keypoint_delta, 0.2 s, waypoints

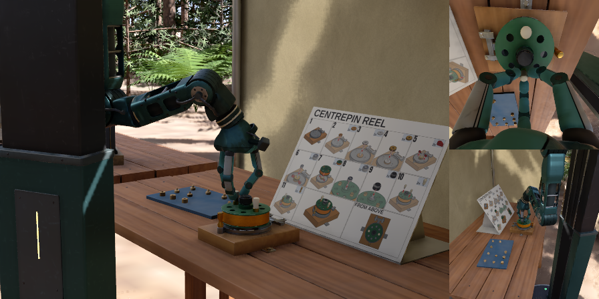R 27 371 1484, 0 100 0, -99 0 -14, 16, tips 0 -16 153, 15 8 153, -14 8 153. Base. Camera 477, 0 18 98, 100 -1 0

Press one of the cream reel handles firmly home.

R499500500486500498519500502t500510496i488493494m513493494 B500500500
